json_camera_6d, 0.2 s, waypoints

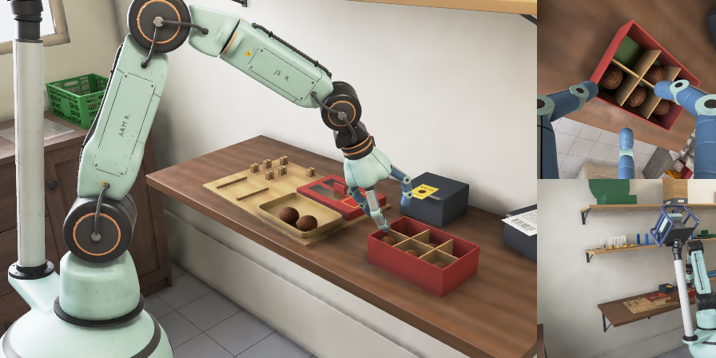R 236 66 1173, 42 79 44, 66 6 -75, 69, tips 0 -43 146, 37 21 146, -37 21 146. Base. Camera 675, -5 -91 -41
{"arm": {"position": [0.236, 0.066, 1.173], "rotation": [0.621, -0.608, 0.496, 0.660, 0.063, -0.749], "gripper": 0.069, "thumb": [0.000, -0.043, 0.146], "index": [0.037, 0.021, 0.146], "middle": [-0.037, 0.021, 0.146]}, "base": [0.000, 0.000, 0.000]}

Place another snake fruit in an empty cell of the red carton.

{"arm": {"position": [0.197, 0.053, 1.209], "rotation": [0.653, -0.634, 0.414, 0.614, 0.123, -0.780], "gripper": 0.070, "thumb": [0.000, -0.043, 0.146], "index": [0.037, 0.021, 0.146], "middle": [-0.037, 0.021, 0.146]}, "base": [0.000, 0.000, 0.000]}
